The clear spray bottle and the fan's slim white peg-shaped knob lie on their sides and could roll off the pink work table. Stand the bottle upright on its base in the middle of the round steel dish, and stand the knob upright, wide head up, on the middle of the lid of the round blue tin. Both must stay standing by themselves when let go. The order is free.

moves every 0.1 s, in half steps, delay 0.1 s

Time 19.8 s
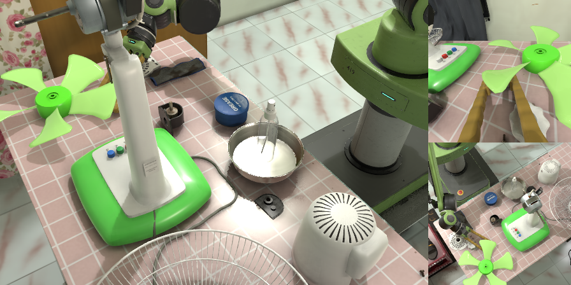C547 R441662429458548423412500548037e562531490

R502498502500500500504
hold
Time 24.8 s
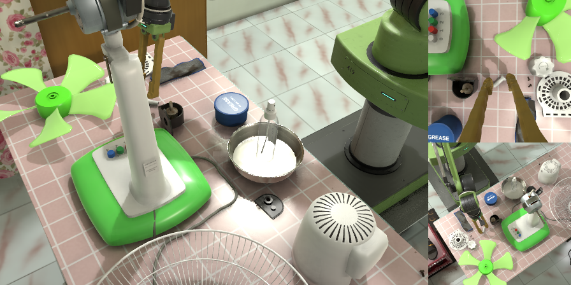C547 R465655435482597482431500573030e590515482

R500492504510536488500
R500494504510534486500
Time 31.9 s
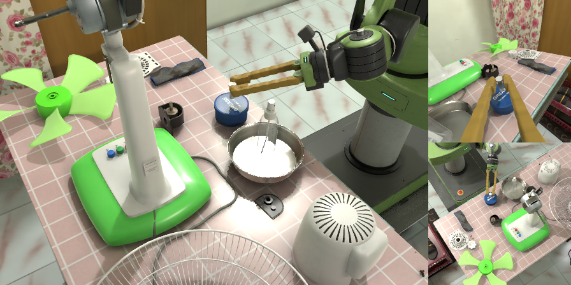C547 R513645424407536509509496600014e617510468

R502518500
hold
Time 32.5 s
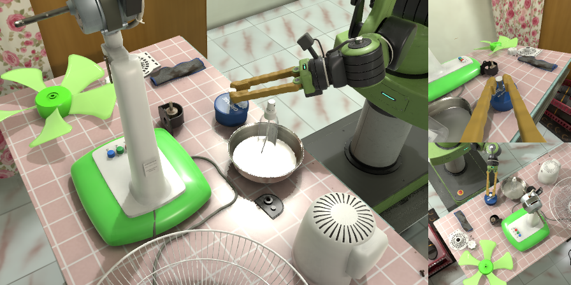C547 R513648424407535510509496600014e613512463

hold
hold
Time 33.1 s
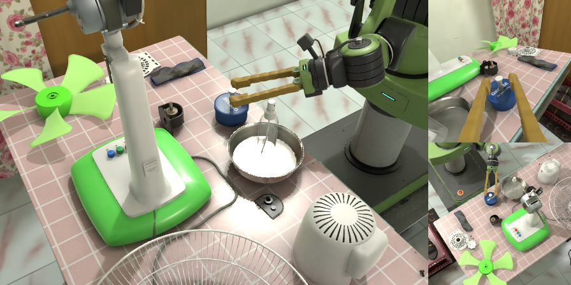C547 R514648424407536509509496600040e613512463

R538464501496490486500
R540460499496490482500
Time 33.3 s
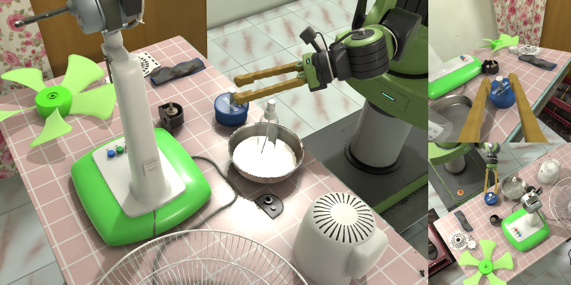C547 R517645424409540506506498600040e617509469

R538460497496492482500
R538460501496494482500
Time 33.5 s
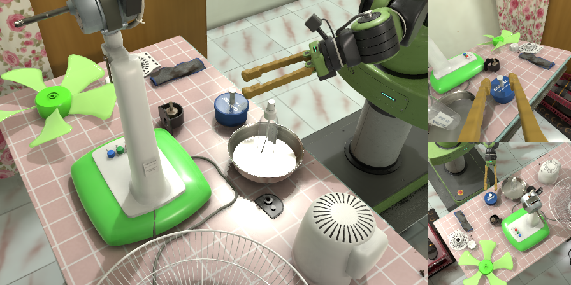C547 R520641423411546503503499600040e627506480

R538460499498496480500
R542454501500498478500
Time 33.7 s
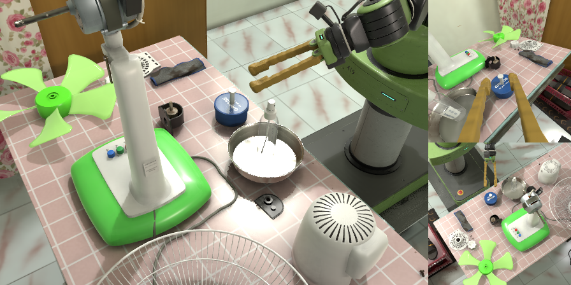C547 R524638423415553501501500600040e635505492

R542454501500498478500
R536462501498498482500
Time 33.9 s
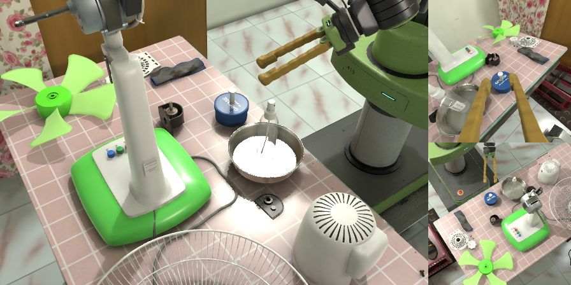C547 R529633423420560501501499600040e644505503

R524472500498498488500
R512486500
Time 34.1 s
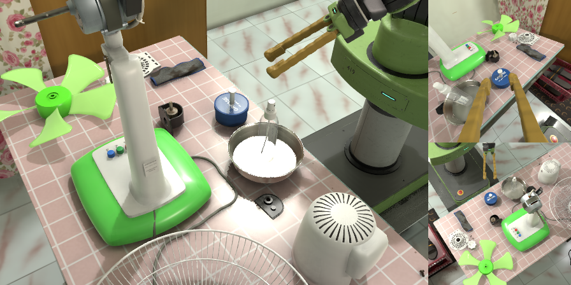C547 R532629423424565500500500600040e651506512

hold
hold
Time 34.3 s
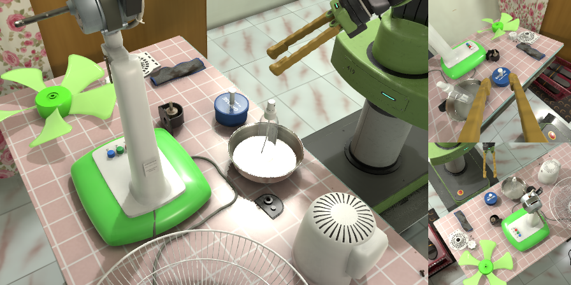C547 R533628423425566500500500600040e653507515

hold
hold
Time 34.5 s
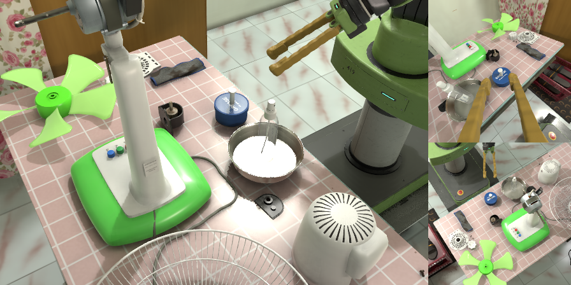C547 R533628423425566500500500600040e653507515

hold
hold
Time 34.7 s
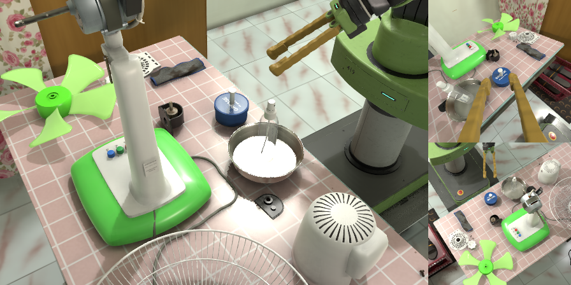C547 R533628423425566500500500600040e653507515

hold
hold
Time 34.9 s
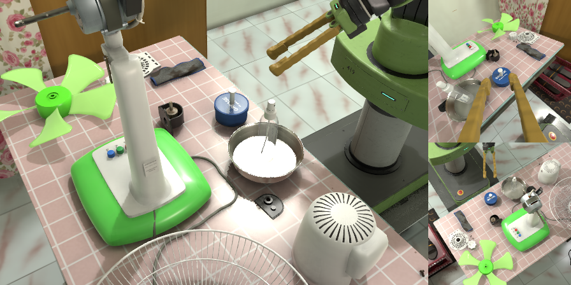C547 R533628423424566500500500600040e653507515

hold
hold
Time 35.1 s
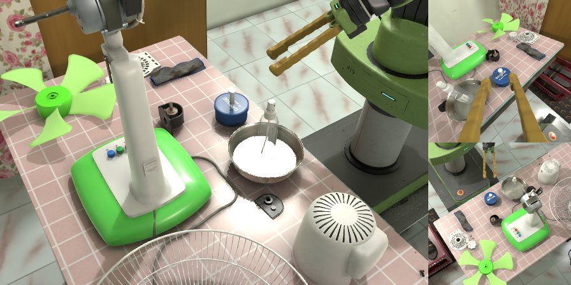C547 R533628423424566500500500600040e653507515

done
